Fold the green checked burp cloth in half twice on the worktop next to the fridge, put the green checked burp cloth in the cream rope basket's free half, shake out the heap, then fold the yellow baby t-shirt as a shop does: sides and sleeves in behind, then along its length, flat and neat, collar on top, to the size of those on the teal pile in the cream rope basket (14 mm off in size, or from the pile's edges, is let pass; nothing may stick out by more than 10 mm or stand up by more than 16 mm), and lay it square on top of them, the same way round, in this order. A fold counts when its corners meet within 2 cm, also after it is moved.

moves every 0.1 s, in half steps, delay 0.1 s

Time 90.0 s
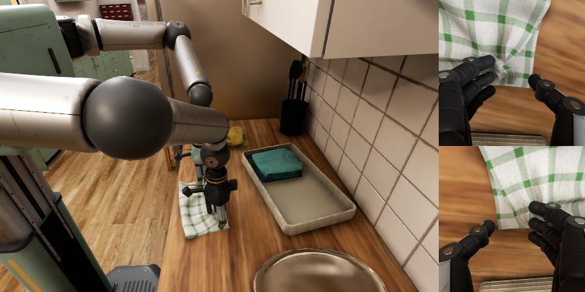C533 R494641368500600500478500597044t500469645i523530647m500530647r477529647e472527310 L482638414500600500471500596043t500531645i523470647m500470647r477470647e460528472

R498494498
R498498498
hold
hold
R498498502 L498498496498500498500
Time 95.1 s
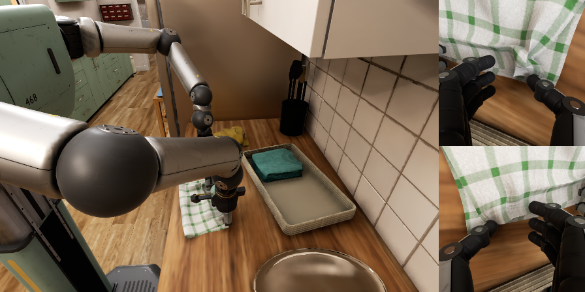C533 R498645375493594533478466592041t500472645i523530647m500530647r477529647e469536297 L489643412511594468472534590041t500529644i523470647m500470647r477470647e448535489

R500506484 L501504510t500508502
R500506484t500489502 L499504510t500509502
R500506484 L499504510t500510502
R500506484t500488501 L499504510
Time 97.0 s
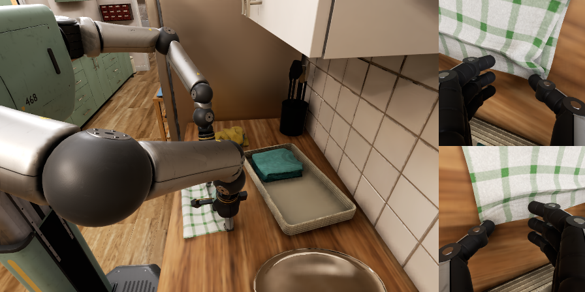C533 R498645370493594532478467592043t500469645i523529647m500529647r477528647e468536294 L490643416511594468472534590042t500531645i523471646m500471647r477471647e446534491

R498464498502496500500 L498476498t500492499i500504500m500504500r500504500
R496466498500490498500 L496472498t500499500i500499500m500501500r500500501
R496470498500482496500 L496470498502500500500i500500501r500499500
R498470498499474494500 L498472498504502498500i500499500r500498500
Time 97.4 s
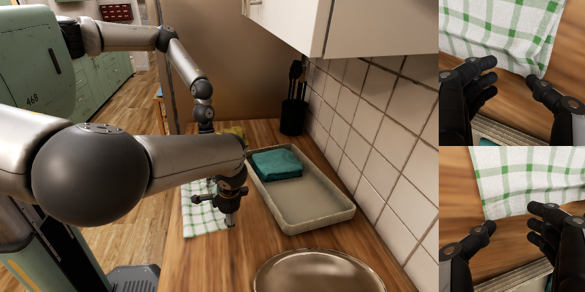C533 R499639370492594533475466591041t500470645i523528647m500528647r477528647e468532292 L489639416510594467472534590035t500527644i523473646m500474647r477474647e445532493

R500472498497470494500 L496476496506502497500m500499500
R500474496497470492500 L492476497506500495500
R499474494499470492500 L490476497506500495500
R499474492499470492500 L485476496508502495500
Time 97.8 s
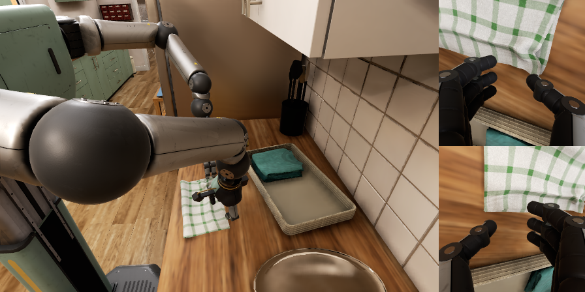C533 R499633370489595530455469584040t500470645i523528647m500528647r477528647e469526293 L489633416512595470474532591038t500529645i523472646m500473647r477472647e445529493

R499476492497470492500e506470517 L483476494508502497500
R499478490497470492500e504472516 L481478494506502497500
R501478490499470492500e503470512 L479480494506502495500
R501482488499472494500e503474510 L477480494506500495500
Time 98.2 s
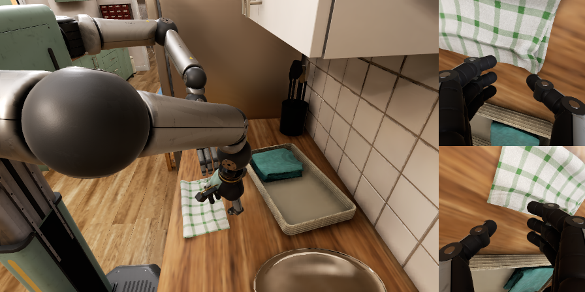C533 R499628368489596526438472573040t500470645i523528647m500528647r477528647e470520295 L486629416514596474475529593038t500529645i523472646m500473647r477472647e445526494

R501482488499472494500e501478512 L475480495506500497500
R501484488497470492500e502484514 L473482493506500497500
R500484486497470492500e501482510 L471484491508502495500e511484489
R502486484499470492500e501480510 L469486491508502495500e513488489
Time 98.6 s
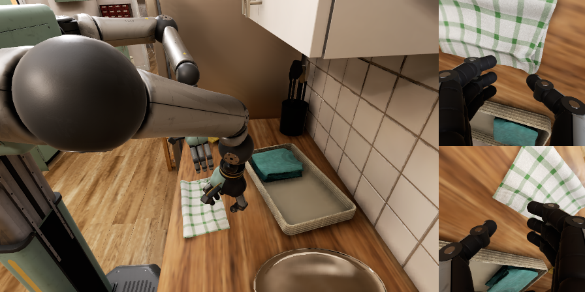C533 R500624366488597522420477556040t500470645i523528647m500528647r477528647e470515296 L481625415517596478477525594038t500529645i523472646m500472647r477472647e446524493

R502488484499470492500 L467486492506500497500e509490489
R502490484497470492500 L465488492506500497500
R502492484497472494500 L465490490506502495500
R502494482499474494500 L463492490506502495500
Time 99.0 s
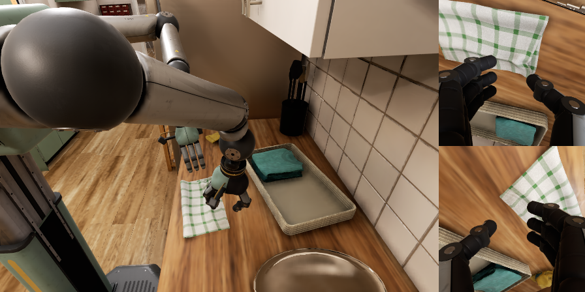C533 R501622362489598518408483536040t500470645i523528647m500528647r477528647e470510297 L474622413520597483478521595038t500529645i523472646m500472647r477472647e448522491

R502494484499476494500 L467494492506500497500
R502496486499480494500 L473496493
R503498488500486496500 L479498494504502498500
R501498492500492498500 L484500498
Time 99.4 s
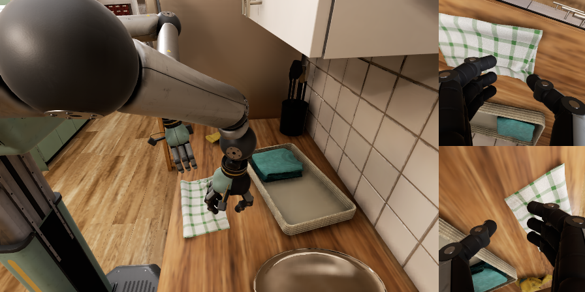C533 R502621359490598516403487519040t500470645i523528647m500528647r477528647e469507298 L468621411522597486479519596038t500529645i523472646m500472647r477472647e450521489

R500498496500494498500e502510502 L490498497502500500500
Re502512502
hold
hold
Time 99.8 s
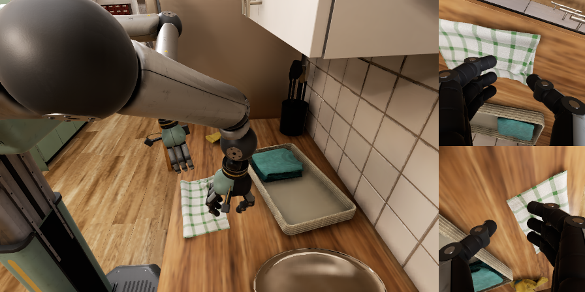C533 R502621358490598515402488514040t500470645i523528647m500528647r477528647e469508297 L466621411522597487480517596038t500529645i523472646m500472647r477472647e451521487

hold
Lt500503501i500497501m500498501r500497501
Lt500513504i500485502m500488503r500480503
Lt500529504i500460501m500472503r500454499
Lt500540501i500435487m500461500r500440489
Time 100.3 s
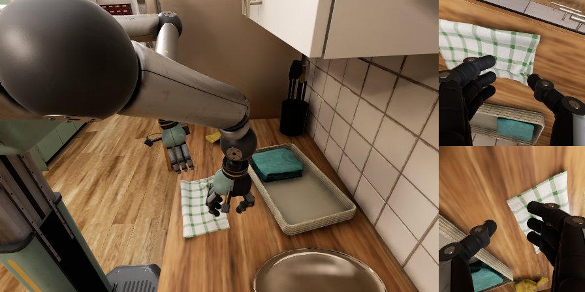C533 R502621358490598515402488514040t500470645i523528647m500528647r477528647e469508297 L466621411522597487480517596044t500532646i523468647m500470648r477467648e451521487

Lt500536497m500469498r500451485
Lt500522496i500464482m500478496r500473487
Lt500512497i500485489r500487491
Lt500507498i500492493r500492494
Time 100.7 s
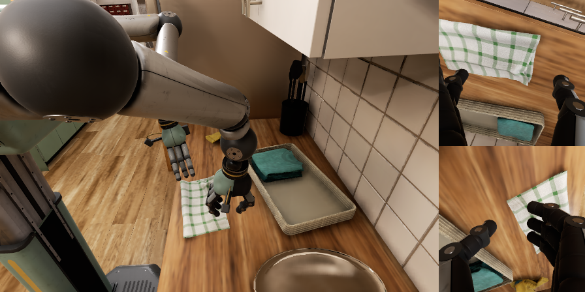C533 R502621358490598515402488514040t500470645i523528647m500528647r477528647e469508297 L466621411522597487480517596120t500569647i523405636m500432648r477407637e451521487

Lr500492493
Rt500498501i500503501m500502501r500503501 Lt500502499
Rt500488503i500520503m500512503r500520503 Li500497497
Rt500472504i500546499m500525503r500546499
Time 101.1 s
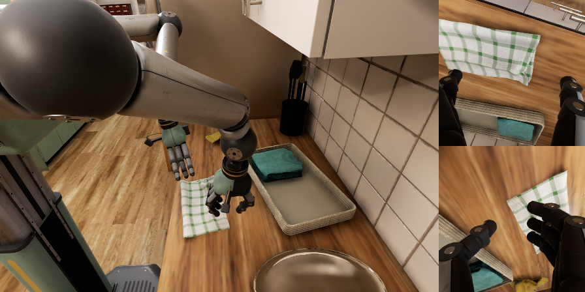C533 R502621358490598515402488514041t500470645i523529647m500528647r477528647e469508297 L466621411522597487480517596126t500576645i523400631m500427647r477400632e451521487

Rt500461501i500560489m500539500r500560489 Lr500497498
Rt500463497i500549484r500549485
Rt500477496i500526487m500522496 Lr500496497
Rt500488496i500513491m500511497r500513491 Lr500498498
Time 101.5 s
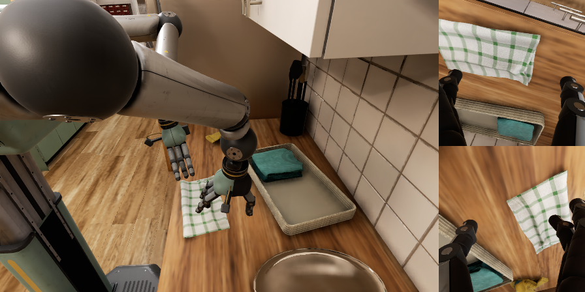C533 R502621358490598515402488514109t500437649i523585642m500563649r477584642e469508297 L466621411522597487480517596126t500576645i523400631m500427647r477399631e451521487

Rt500493497i500511492r500511492
hold
Rt500501499m500497500 Lt500497500i500498498m500503500
R498498498500496500500t500506500m500492500 L496500498t500493500m500507500
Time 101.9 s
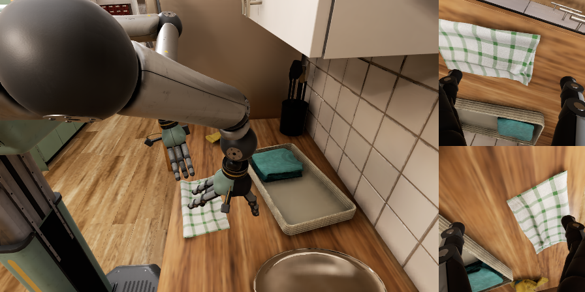C533 R502621358490598515402488514127t500426645i523599632m500573647r477600632e469508297 L466621411522597487480517596126t500576645i523400631m500427647r477399631e451521487

R498498500500490500500t500510500m500490500 L494500499t500490500m500510500
R498498502500484498500t500511500m500489500 L494498499502500500500t500489500m500511500
R498498502500478498500t500510500m500490500 L494498499504498500500t500490500m500510500
R500498504502474498500t500508500m500489500e504508516 L494498499504498500500t500492500m500511500
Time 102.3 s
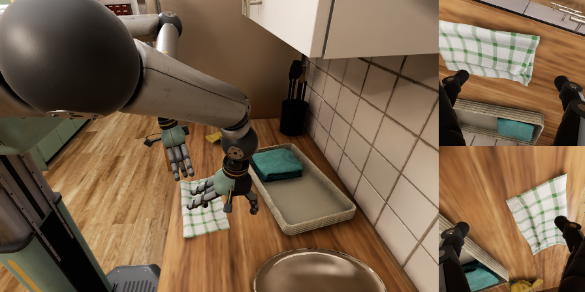C533 R502621358490598514401488508112t500434645i523602630m500563647r477601630e470507298 L465621411522597488480517596111t500566645i523400632m500437647r477400631e451521487

R501498506502468498500t500506500m500489500 L492498497504500502500t500494499m500511500
R499500506500466498500t500506500m500489500 L492500497506500501500t500494499m500511500
R499500508500466498500t500507500m500489500 L493500495t500494499m500511500
R499500510502466498500t500508500m500489500e505506526 L493500495504498500500t500493500m500512500
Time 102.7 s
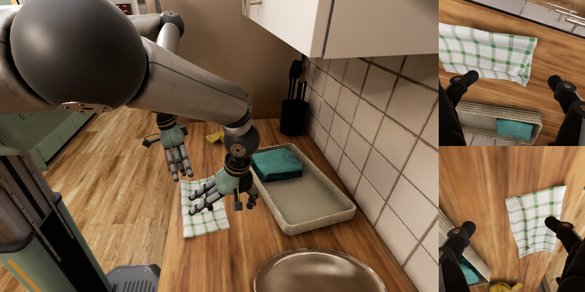C533 R503621359488599512402490485091t500442646i523602630m500550647r477601630e470507302 L464621411522597491479513597090t500558645i523400632m500450647r477400631e454521483

R499498510502466498500t500508500m500489500e504512522 L492500497506498499500t500492500m500512500
R499500510502464498500t500509500m500488500e505512524 L493500495506498501500t500491500m500512500
R499500512500464498500t500509500m500488500e505508528 L493500493504500502500t500491500m500512500
R497500512500466498500t500509500m500495500 L495498492504500500500t500491500m500505500
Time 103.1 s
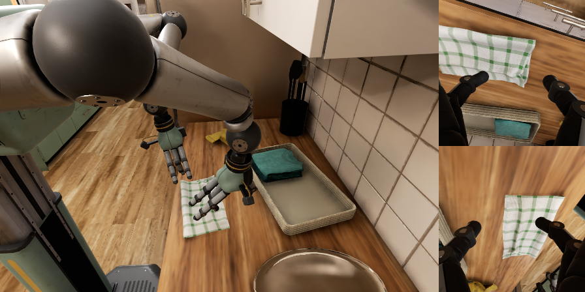C533 R503621362486599509409491459070t500450646i523602630m500537647r477601630e471508306 L463621410522598495477510597069t500550645i523400632m500463647r477400631e457521479

R496500515502464498500t500509499m500495499e503506528 L495500492506500499500t500491500m500505500
R498500514502464498500t500508499m500496499e503508526 L495500492506498501500t500491500m500503500
R498500514500466498500t500509500m500497500 L495500490504498502500t500490500
R498500514500466498500t500510500 L497500490504498500500t500489500
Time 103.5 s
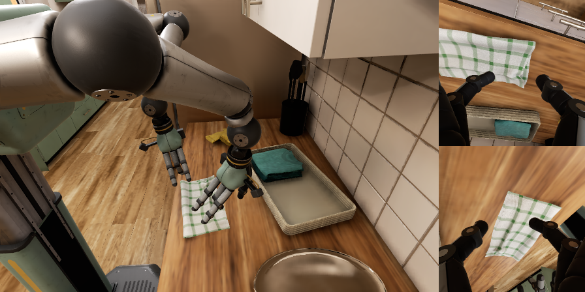C533 R503621365485599506423492436053t500460645i523602630m500530646r477601630e472509311 L462622408521598499477506597053t500541645i523400632m500470647r477400631e460520473

R498500516502464498500t500502500m500496500 L497502492504498500500t500497499m500507498r500498498
R498502516502464498500t500501500m500499500e501510528 L497502492506500501500t500499500m500501500e513488470
R496502517502464498500t500502500e501514526 L495502490506500501500t500498500e514480466
R496502515500464498500t500502500m500499500e499508530 L497500488t500497500m500502500e515480468
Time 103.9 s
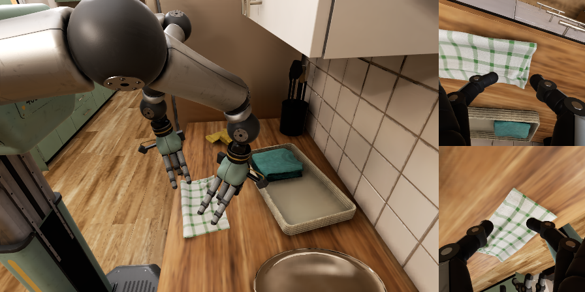C533 R503622369486599502443494418044t500465645i523602630m500527647r477601630e472508318 L462622407520598502476503597041t500534645i523400632m500475646r477400632e462519468

R496502515500468498500t500507499i500498502m500491498r500499500e499506530 L499502488504498500500t500491498i500500499m500511497r500499499e509488473
R496502519502472500500t500502500i500500499m500501500r500501499e501514524 L499502488t500498500i500497497m500499500r500497497
R494504523502476502500t500503500r500502498e499518530 L498504486t500499500r500496496
R493508527502476504500r500503498 L500506480r500496496
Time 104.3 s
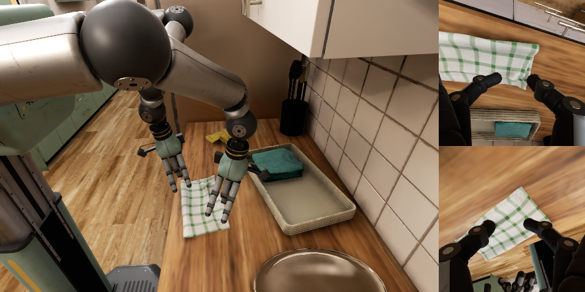C533 R503623372486599500464494407036t500469645i523602630m500522646r477599632e472510323 L462623404520598505475500597031t500529644i523402633m500480645r477401633e464517461

R489512531502476504500i500504496r500504496 L501508476i500497498
R487512532504476502500i500504496r500503498 L503510474m500498500
R485514532504476502500i500504496 L503512470i500496496
R486516534502476502500e494530541 L503512468i500497497
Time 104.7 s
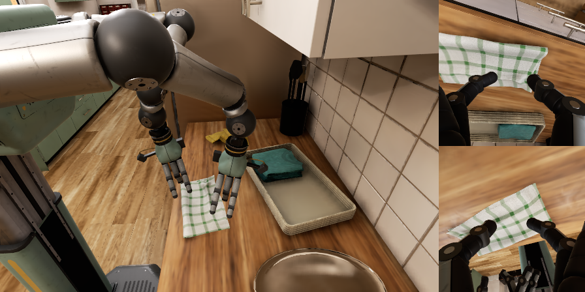C533 R501625379483599499482496402040t500470645i523599632m500527646r477602629e471512330 L463625400520598505475500597039t500529645i523400632m500473646r477401633e466519456

R485518532502476502500e494536537 L503512468i500498498
R483520532502474504500e492538539 L505514469
R485520530502476504500i500504496e492538539 L505516471
R485518528502476502500e488534536 L503514474
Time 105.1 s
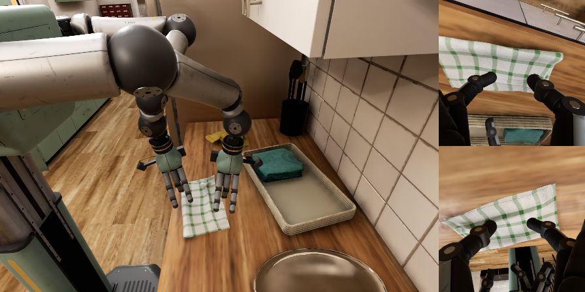C533 R499630386482598497501497400040t500471645i523598633m500527646r477602630e470518338 L464628393520598505475500597040t500529645i523398629m500472646r477402633e467522449

R486518522504476502500e491528531 L504514477
R486520516504476504500e491532529 L502518484
R489520509502480502500i500504496e493532527 L501518488
R491518507500488500500e490524521 L501516490
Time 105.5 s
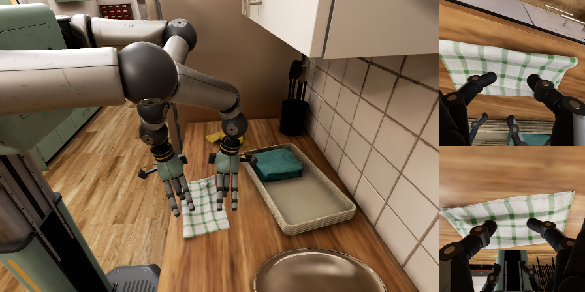C533 R496634391480598496519500402040t500471645i523598633m500527646r477602630e468525344 L465632389520598505475500597040t500529645i523398629m500472646r477402633e468525444

R490520505 L501518494
R490520503 L502520496
R492520501i500504496 L500520496
R494518501 L500520496
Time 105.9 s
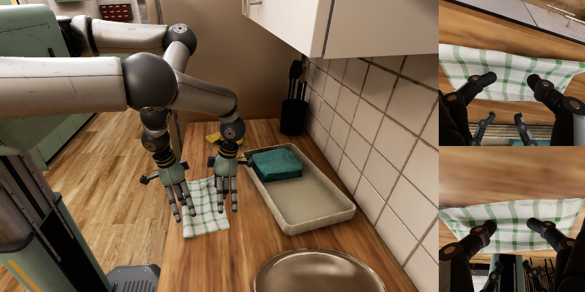C533 R495639393480598495525500403040t500471645i523598633m500527646r477602630e467529347 L466636387520598505475500597040t500529645i523398629m500472646r477402633e468528443

R494518501e493526507 L500518496e494522505
R494514501e492526505 L500514496e495518507
R494510499i500504496e494520505 L500510498e498512504
R496506498 L500506498
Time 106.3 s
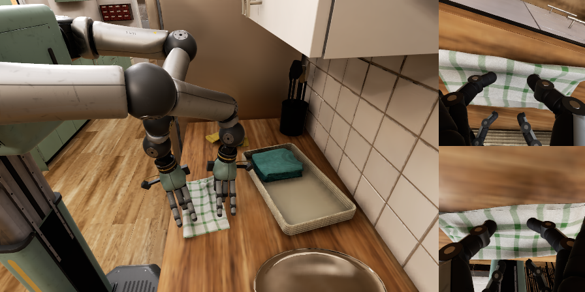C533 R494643393480598495524500403040t500471645i523598633m500527646r477602630e466533348 L467640387520598505475500597040t500529645i523398629m500472646r477402633e467532443

L498504498
R496500498
Ri500504496
hold
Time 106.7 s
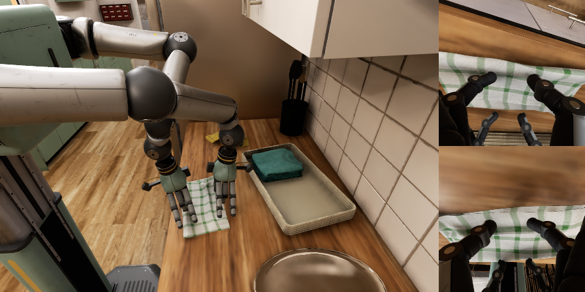C533 R494644393480598495524500403040t500471645i523597634m500527646r477602630e466534348 L467642387520598505475500597040t500529645i523398629m500472646r477402633e467533443

hold
R498500496 L500500500
R498506496i500504497 L500506500
R496512498 L498512498
R494514499 L498512498
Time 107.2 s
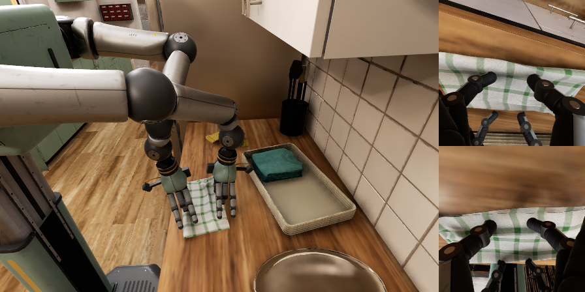C533 R494645393480598495524500403040t500471645i523598634m500527646r477602630e466535348 L467643387520598505475500597040t500529645i523398629m500472646r477402633e467534443

R496512498i500504496 L498510500
R498508496 L498508500
R496506496i500504497 L498506500
L500504498
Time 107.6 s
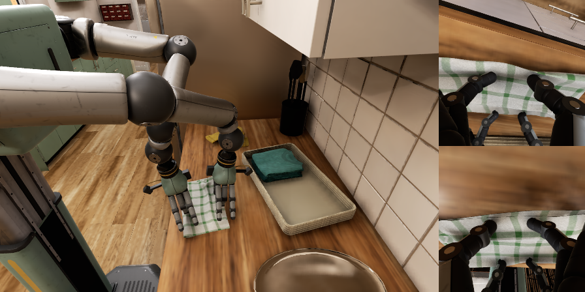C533 R493647393480598495524500403040t500471645i523599632m500527646r477602630e465537349 L467645387520598505475500597040t500529645i523398629m500472646r477402633e467535443

R498504496 L500504498
Ri500501499 L500502500
L500504500
Lm500499501
Rm500501501 L500502500
hold
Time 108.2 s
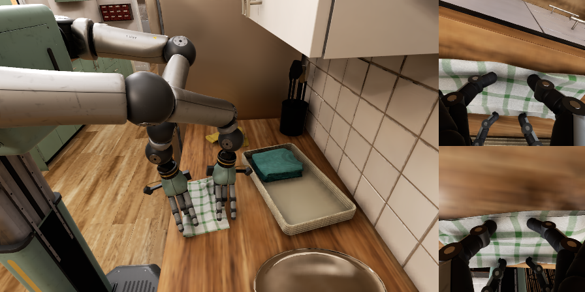C533 R493647393480598495524500403040t500471645i523602629m500527646r477602630e465537349 L467646387520598505475500597039t500530645i523398629m500473646r477402633e467536443

Rt500503500m500498501 Lt500498501m500502501
Rt500505500m500496500 Lt500496500m500504500
Lt500495500
R496504498t500505500m500495500 Lt500495500m500505500
Rt500505500m500495500 Lt500495500
Rt500505500 Lt500495500m500504500
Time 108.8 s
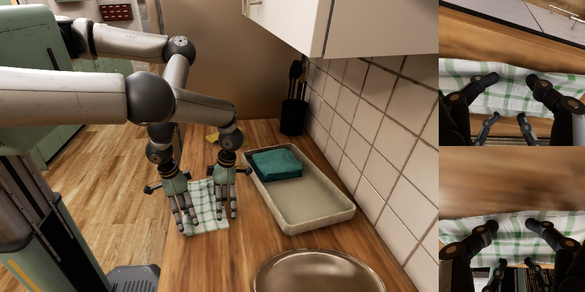C533 R493647394480598495525500403034t500473645i523602629m500525646r477602630e465537349 L467645387520598505475500597034t500528645i523398629m500476646r477402633e467536443

R497502494t500505500m500496500 Lt500495500m500504500
Rt500505500m500496500 Lt500494500m500504501
R497504494t500506500m500496500 Lm500504501
Rm500496501 Lt500494499m500505500
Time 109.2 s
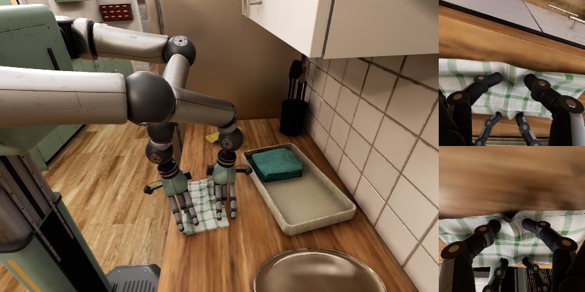C533 R493647394480598495525500403026t500477645i523602629m500520646r477602630e465537349 L467645387520598506475500597027t500525645i523398629m500480646r477402633e467536442

Rt500506499m500496500 Lt500494500m500505500
Rt500506499m500495500 Lt500494500m500505500
Rt500506500m500495500 Lm500505500
Rt500505500m500495500 Lt500494500m500505500
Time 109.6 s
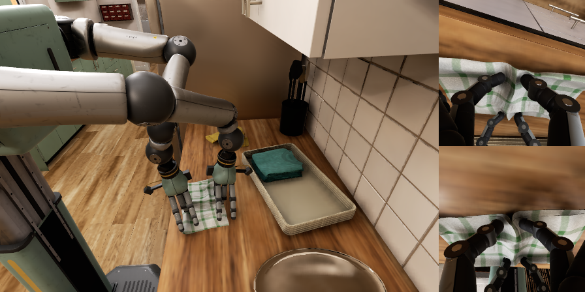C533 R493647394480598495524500403018t500481645i523602629m500516647r477602630e465537349 L467645387520598505475500597018t500520645i523398629m500485647r477402633e467536443

Rt500505500m500495500 Lt500494500m500506500
Rt500506500m500495500 Lt500494500m500506500
R497504494m500495500 L498502498t500493499m500506499
Rt500506500m500495500 Lt500493499m500506499
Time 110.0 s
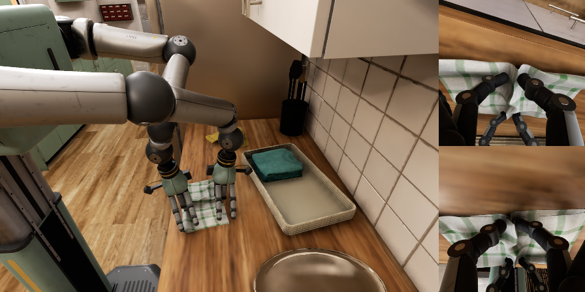C533 R493647394480598495525500403010t500484645i523602629m500511647r477602630e465537349 L467645387520598505475500597009t500516646i523398629m500489647r477402633e467536443

Rt500506500m500494500 L498504498t500494499m500506499
Rt500507499 Lt500494500m500506500
R497504492t500507499m500493499 Lt500498499m500503499
R497504494t500503499m500495499 Lt500493497i500503502m500511495r500498498
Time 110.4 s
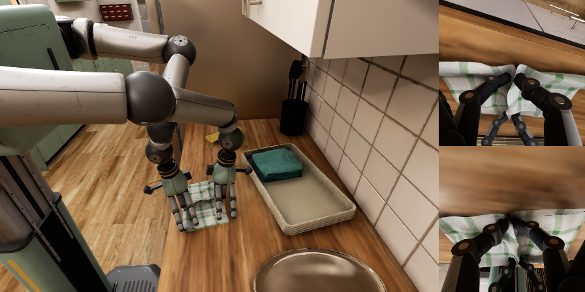C533 R493647394480598495525500403004t500487646i523602629m500508648r477602630e465537349 L467645387521598505475500597001t500511645i523398629m500492647r477402633e467536443

Rt500507497i500499501m500490496r500500499 Lt500488494i500506505m500519490r500501501
Rt500513495i500495504m500483492r500497502 Lt500486494i500506505m500522489r500504503
Rt500516493i500494505m500478488r500494505 Li500506505r500505504
Rt500516493i500494505r500494505 Li500506505r500506504
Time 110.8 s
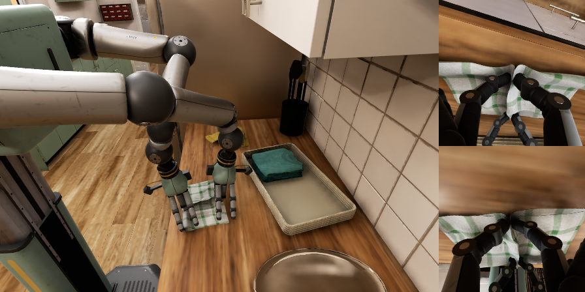C533 R493647394480598495525500403000t500488646i523601630m500506647r477599632e465537349 L467645387521598505475500597000t500510645i523402633m500493647r477404635e467536443

Ri500494505r500495504 Li500507505r500506504
Ri500494505r500496503 Li500507504
Ri500493505 Li500507504r500505503
Ri500494504r500497502 Li500507504r500505503
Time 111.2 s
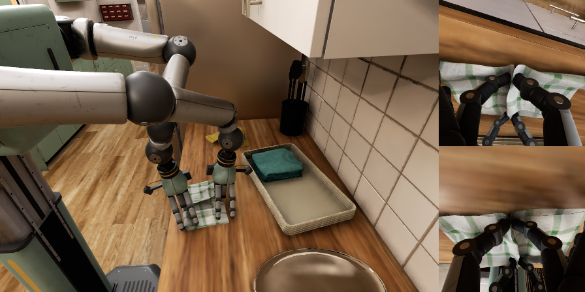C533 R493647394480598495525500403000t500489646i523594636m500506647r477592638e465537349 L467645387521598505475500597000t500510645i523410639m500493647r477410639e467536443

Li500507504r500505503
Ri500496502 Li500507504r500504502
Ri500496502 Li500507503r500503502
R497504494i500496502r500499500 L498504500r500503501
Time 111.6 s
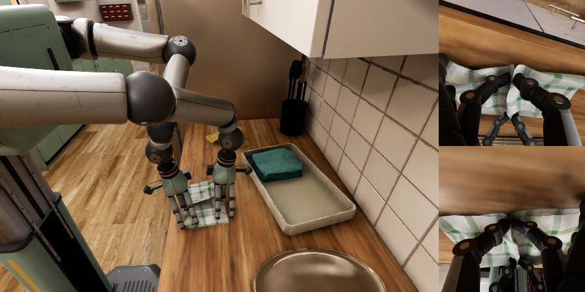C533 R493647394480598495525500403000t500489646i523588641m500506647r477589640e465537349 L467645387521598505475500597000t500510645i523418643m500493647r477416642e467536443

Ri500495502
Ri500495502r500498501
Ri500495502r500495502 Lr500503501
Ri500496502r500495503 Lr500504501
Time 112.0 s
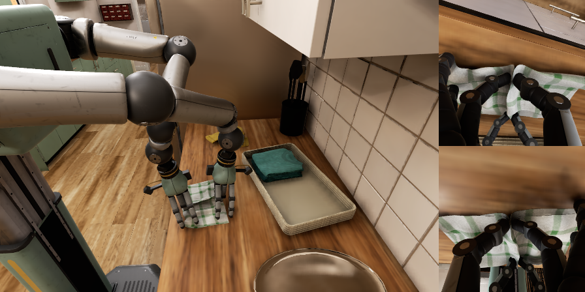C533 R493647394480598495525500403000t500489646i523581643m500506647r477587641e465537349 L467645387521598505475500597000t500510645i523422645m500493647r477419644e467536443

Rr500495503
Rr500495502
Rr500497501
hold
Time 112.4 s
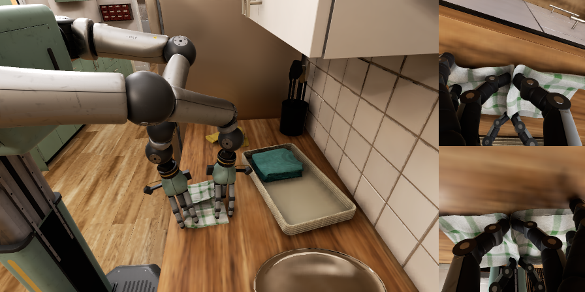C533 R493647394480598495525500403000t500489646i523579645m500506647r477580644e465537349 L467645387521598505475500597000t500510645i523422645m500493647r477423645e467536443

Rr500498501
hold
hold
hold
L498502500
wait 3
R497502494
R497500494 L498498500
R497494494 L498492500
R498488496 L498488500
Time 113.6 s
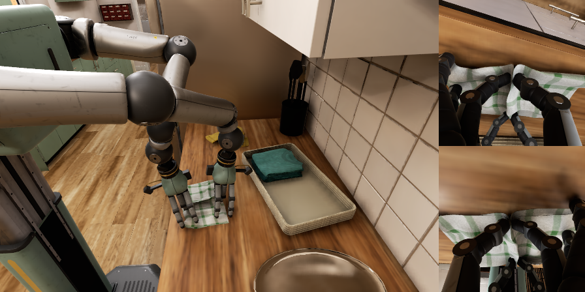C533 R493647394480598495525500403000t500489646i523578645m500506647r477578645e465537349 L467645387520598505475500597000t500510645i523422645m500493647r477423645e467536443

R496482498t500513494m500481490 L498482500
R494478501t500509496i500499500m500487494 L496478500500502500500
R494478501t500508497i500500499m500489495 L496476500
R496478500i500501499r500501499 L498476502
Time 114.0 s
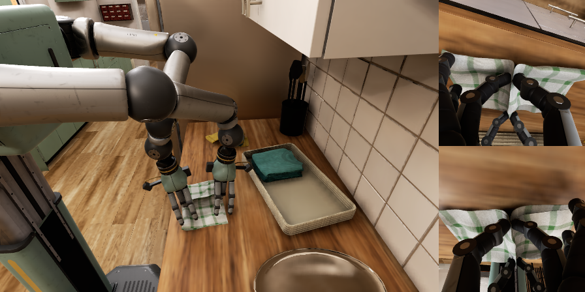C533 R493643394480598495524500403000t500489646i523577645m500506647r477578645e466534347 L467641387520598505476500597000t500510645i523422645m500493647r477423645e467534444

R498478498i500503499r500502499 L498476502
R496478498 L498478500
R496478500r500502499 L498478500
R496478500 L498478500
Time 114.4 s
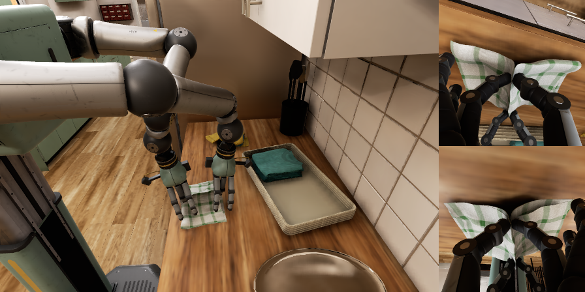C533 R493639394480598495524500403000t500489646i523580644m500506647r477579645e467531346 L467637388520598505476500597000t500510645i523422645m500493647r477423645e467530445

R496480498 L498480500
R496484498 L496484500
R498490500 L496490500
R498492500 L498492498
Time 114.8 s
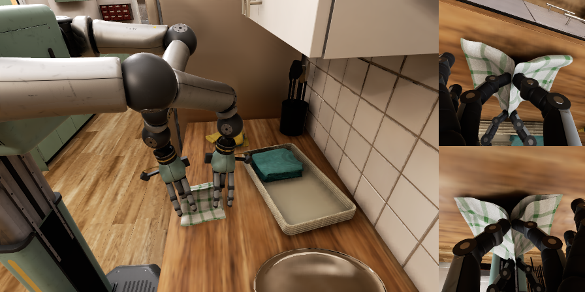C533 R493635394480598495524500403000t500489646i523580644m500506647r477580644e468528345 L467633388520598505476500597000t500510645i523422645m500493647r477423645e468528446

hold
hold
hold
R496496498 L498496500
R494494501 L498494502
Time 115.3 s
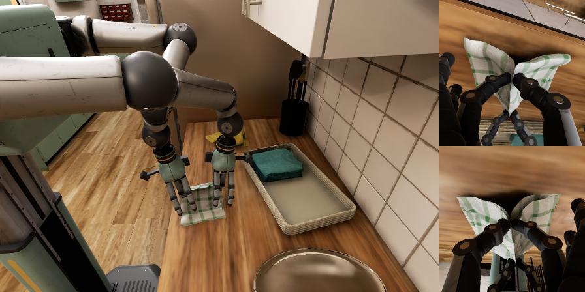C533 R493635394480598495524500403000t500489646i523580644m500506647r477580644e468528345 L467632388520598505476500597000t500510645i523422645m500493647r477423645e468527446

R494490505 L496490504
R495486507 L495486507e501482506
R495480509 L495480511e498474504
R493476509 L495478511e501466506
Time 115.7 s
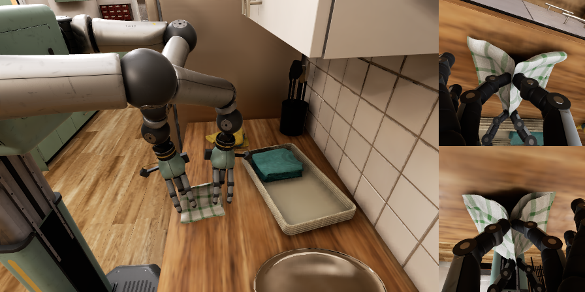C533 R493633396480598495524500403000t500489646i523580644m500506647r477580644e468527346 L467630389520598505476500597000t500510645i523422645m500493647r477423645e468525447

R493474511 L495476513502500502500e500464504
R493474513 L493474513e499468506
R493474513 L493474513e497476512
R491474513 L493474513
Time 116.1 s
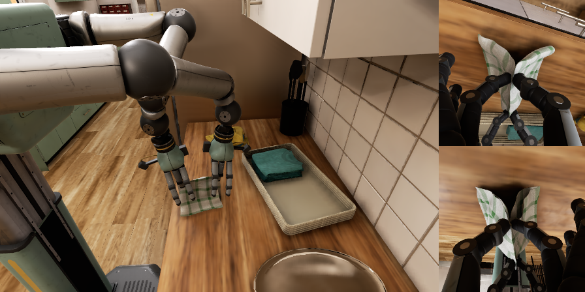C533 R492627399480598495524500403000t500489646i523580644m500506647r477580644e467524347 L466625392520598505476499597000t500510645i523422645m500493647r477423645e468518448

R493474513 L495474513
R493474513 L495474513
R493474513 L493476513
R493476511 L495476511
